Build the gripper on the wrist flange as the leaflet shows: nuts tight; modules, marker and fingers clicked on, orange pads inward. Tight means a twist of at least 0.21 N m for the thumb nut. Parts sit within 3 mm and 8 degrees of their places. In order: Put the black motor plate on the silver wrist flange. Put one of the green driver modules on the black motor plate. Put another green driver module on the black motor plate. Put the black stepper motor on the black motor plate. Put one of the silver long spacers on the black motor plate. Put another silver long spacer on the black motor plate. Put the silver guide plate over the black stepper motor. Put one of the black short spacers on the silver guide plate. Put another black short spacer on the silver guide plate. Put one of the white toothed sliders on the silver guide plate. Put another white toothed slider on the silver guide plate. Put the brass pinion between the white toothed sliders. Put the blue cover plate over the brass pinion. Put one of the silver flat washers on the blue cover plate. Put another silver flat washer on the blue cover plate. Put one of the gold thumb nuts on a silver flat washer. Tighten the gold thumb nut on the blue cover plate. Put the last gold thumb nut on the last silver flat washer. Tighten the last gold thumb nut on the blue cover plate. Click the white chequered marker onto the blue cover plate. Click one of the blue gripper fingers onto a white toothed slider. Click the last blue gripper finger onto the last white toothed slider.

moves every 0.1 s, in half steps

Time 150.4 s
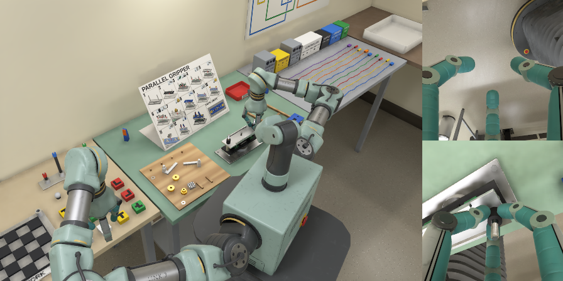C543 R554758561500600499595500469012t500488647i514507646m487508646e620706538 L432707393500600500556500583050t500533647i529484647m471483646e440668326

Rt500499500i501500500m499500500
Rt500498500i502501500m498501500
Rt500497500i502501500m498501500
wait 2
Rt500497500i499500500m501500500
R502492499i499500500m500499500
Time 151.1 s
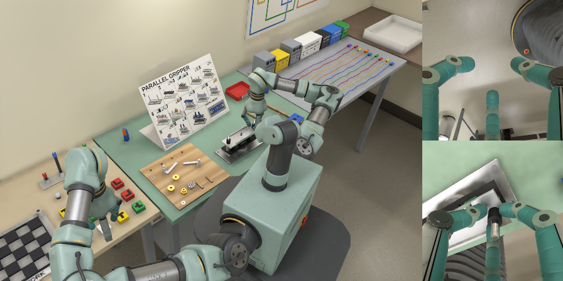C543 R554759561500600499595500469019t500483647i516509646m485509646e620706538 L432707393500600500556500583050t500533647i529484647m471483646e440668326

R502474499
R499448498m499500500
R497412497
R486392490
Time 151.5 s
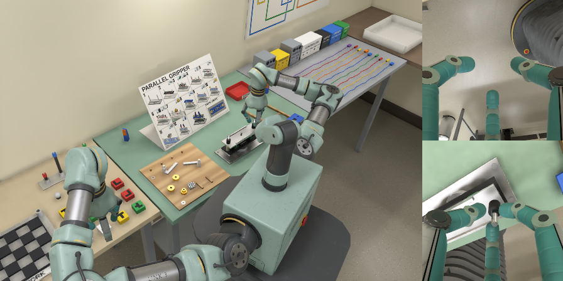C543 R554751561500600499595500469020t500482647i515509646m485509646e620705538 L432707393500600500556500583050t500533647i529484647m471483646e440668326

R445400468500504500500
R397426442500506500500
R359458422499510498500
R340478410499510498500e361432550
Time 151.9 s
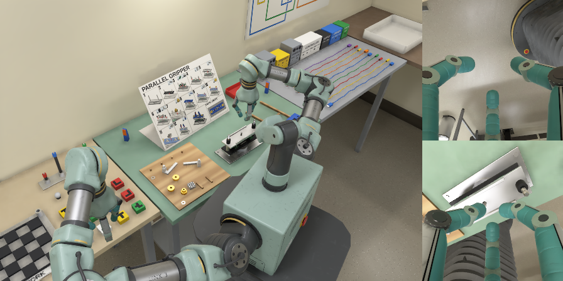C543 R540740553500600500594500466020t500482647i515509646m484509646e610699543 L432707393500600500556500583050t500533647i529484647m471483646e440668326

R331490404500510500500
R331496402500512500500
R331498402501512502500
R331498402501512502500
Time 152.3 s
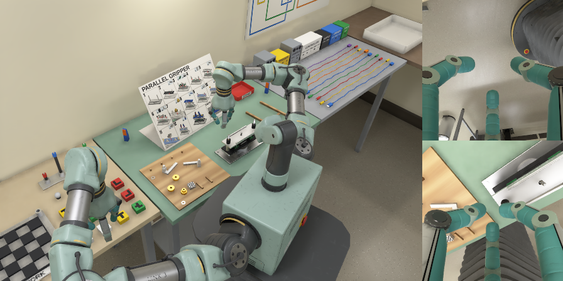C543 R515740539501600500592499460020t500482647i515509646m484509646e587690549 L432707392500600500556500583050t500533647i529484647m471483646e440668326

R329498403499512503500
R329498403498512501500
R329500403498512501500
R329500403500510500500
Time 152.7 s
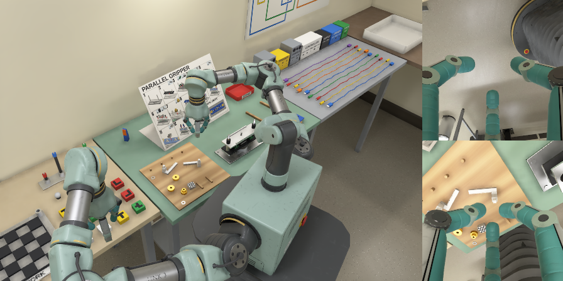C543 R489740525501600500589499455020t500482647i515509646m484509646e558687548 L432707392500600500556500583050t500533647i529484647m471483646e440668326

R331508404501510502500
R337520408501510502500
R361550421501510502500
R391578436501510502500
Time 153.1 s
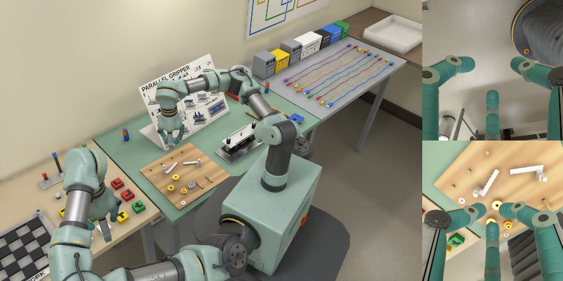C543 R465744511501600500587499450020t500482647i515509646m484509646e532687540 L431707392500600500556500583050t500533647i529484647m471483646e440668325

R433598460
R468604480
R489592493
R500572500
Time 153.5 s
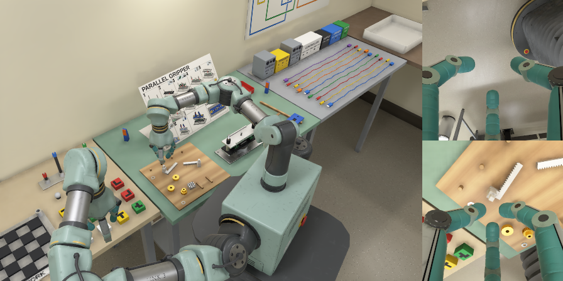C543 R459759508501600500586499448020t500482647i515509646m484509646e523697536 L432707392500600500556500583050t500533647i529484647m471483646e440668325

R502546499
hold
hold
hold
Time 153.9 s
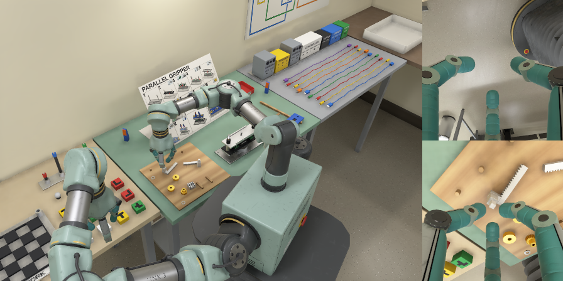C543 R459763507501600500586500448020t500482647i515509646m484509646e523700537 L432707392500600500556500583050t500533647i529484647m471483646e440668325

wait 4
R505498502
hold
hold
hold
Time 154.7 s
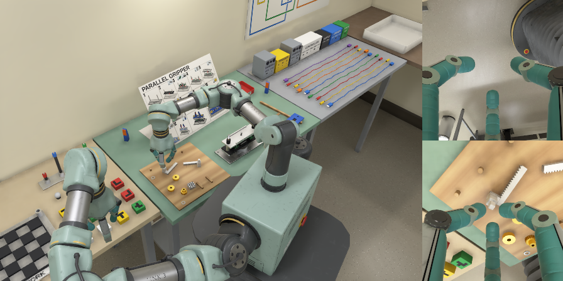C543 R459763508500600500586500448020t500482647i515509646m484509646e523701537 L432707392500600500556500583050t500533647i529484647m471483646e440668325

hold
R503512501t500496500i504502500m497502500
R503526503498500501500
R505540502
R503546503
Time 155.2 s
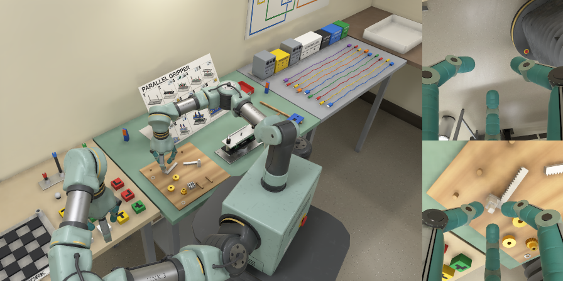C543 R459766508501600500586499448027t500478647i519510646m482511646e523703537 L432707392500600500556500583050t500533647i529484647m471483646e440668325

R503544501
R503536501
R502522499
hold
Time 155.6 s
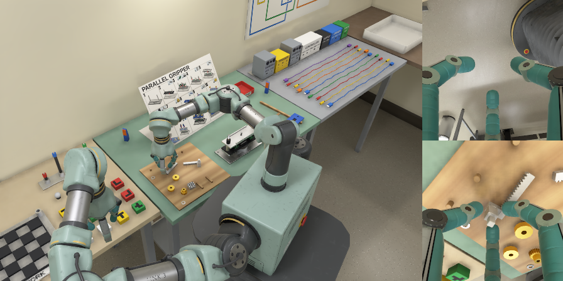C543 R459772508500600499586499448028t500478647i519511646m481511646e523707537 L432707392500600500556500583050t500533647i529484647m471483646e440668325

hold
hold
hold
Rt500505500i496498500m504498500
hold
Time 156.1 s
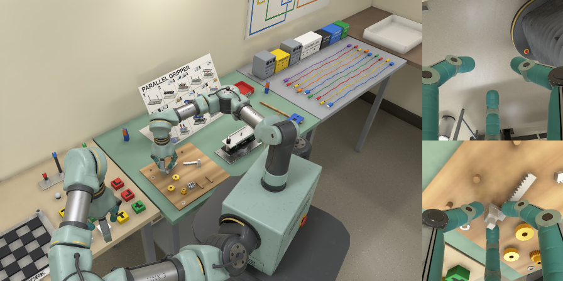C543 R459773508500600500586499448024t500480647i518510647m483510646e523707537 L432707392500600500556500583050t500533647i529484647m471483646e440668325

Rt500505500i496498500
Rt500505500i496498500m504498500
Rt500505500i496498500m504498500
Rt500505500i496498500m504498500
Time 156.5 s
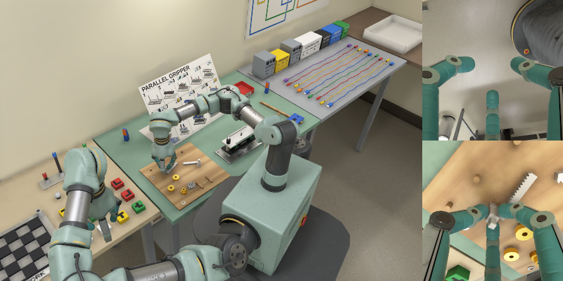C543 R459773508500600500586499448015t500486647i514508647m486508647e523707537 L432707392500600500556500583050t500533647i529484647m471483646e440668325

Rt500501500i499500500m500499500
Rt500504498i494497497m505496497
Rt500508495i489493493m511493493
Rt500511494i486491492m514492492
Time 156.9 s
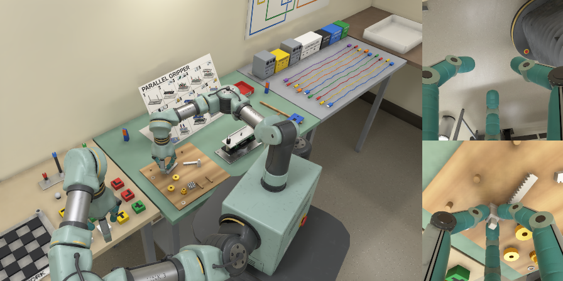C543 R459773508500600500586499448012t500487646i513507646m487507646e523707537 L432707392500600500556500583050t500533647i529484647m471483646e440668325

Ri487492492
hold
hold
R504476501
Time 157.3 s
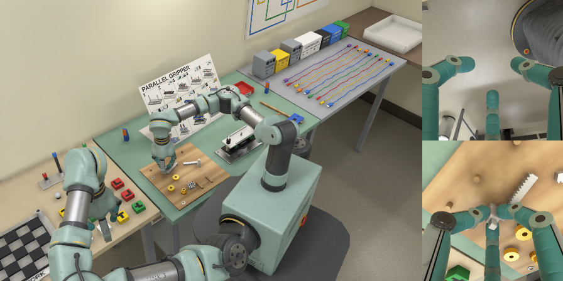C543 R459773508500600500586499448011t500488646i513507646m487507646e523707537 L432707392500600500556500583050t500533647i529484647m471483646e440668325

R504450501m513494493
R507412502501504502500
R515382506500506500500
R537358515500510500500
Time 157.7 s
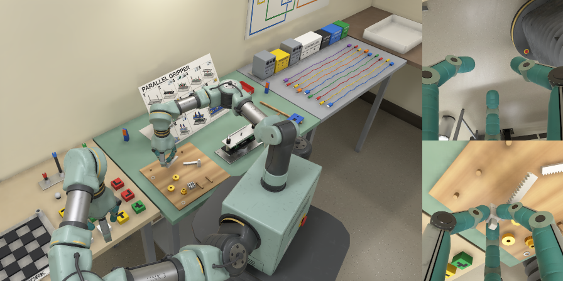C543 R460761509500600500585500447011t500488646i513507646m488507646e524701538 L432707392500600500556500583050t500533647i529484647m471483646e440668325

R562346525500512500500
R597354541500516500500
R626372552500516500500
R653404563499516498500
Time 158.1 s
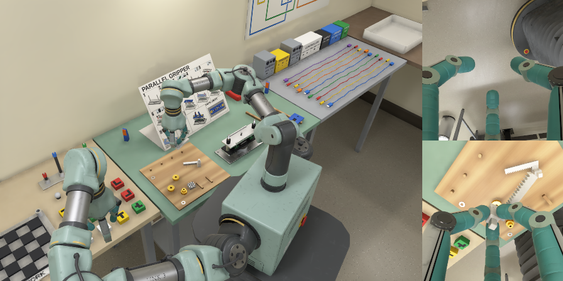C543 R473740515500600500580500440011t500488646i513507646m488507646e535688542 L432707392500600500556500583050t500533647i529484647m471483646e440668325

R668434571499516498500i487494493
R679462576499516498500
R681484577499516498500
R683502576499516498500
